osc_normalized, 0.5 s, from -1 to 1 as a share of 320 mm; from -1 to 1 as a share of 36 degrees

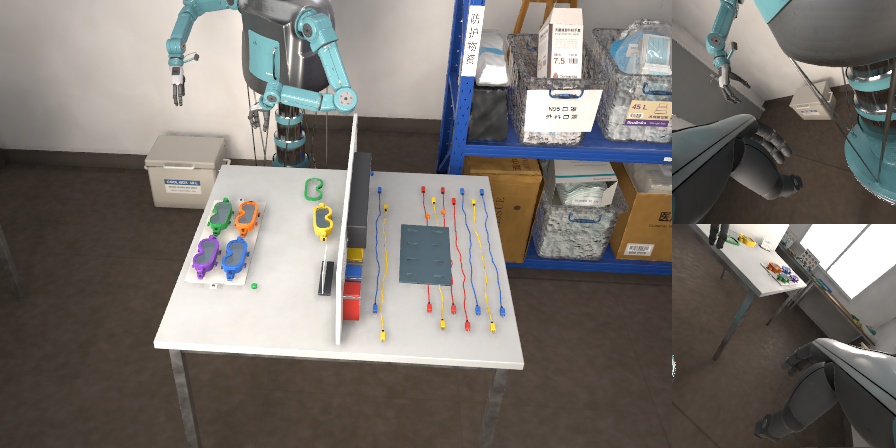R 361 -303 102, 0 0 -100, 70 71 0, 78, tips 15 0 125, 22 93 126, 4 93 126. L 263 127 93, 0 0 -100, -7 100 0, 30, tips 14 -25 125, 21 -70 125, 4 -69 125. Base. Camera 1822 2135 1483, -56 -57 -60, -71 70 1

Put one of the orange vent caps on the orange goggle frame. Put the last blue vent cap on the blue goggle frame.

[0.000, 0.000, 0.000, 0.000, 0.000, 0.000, -0.62, 0.000, 0.000, 0.000, 0.000, 0.000, 0.000, 0.000, 0.000, 0.000, 0.000, 0.000, 0.000, 0.000, 0.000, 0.000, 0.39, 0.000, 0.000, 0.000, 0.000, 0.000, 0.000, 0.000, 0.000, 0.000, -0.347, 0.118, 0.171]
